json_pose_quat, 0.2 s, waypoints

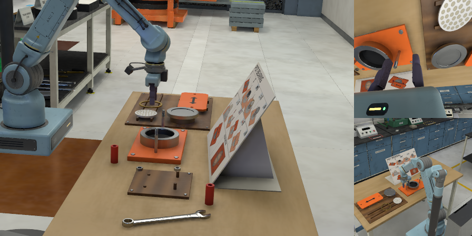R 530 -47 111, 1 0 -100, 0 100 0, 46. Base. Camera 743 -1928 641, -7 95 -30, 100 8 4
{"arm": {"position": [0.530, -0.047, 0.111], "rotation": [0.003, 0.001, 1.000, -0.002], "gripper": 0.046}, "base": [0.000, 0.000, 0.000]}

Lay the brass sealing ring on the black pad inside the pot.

{"arm": {"position": [0.523, 0.005, 0.106], "rotation": [0.001, -0.001, 1.000, -0.001]}}
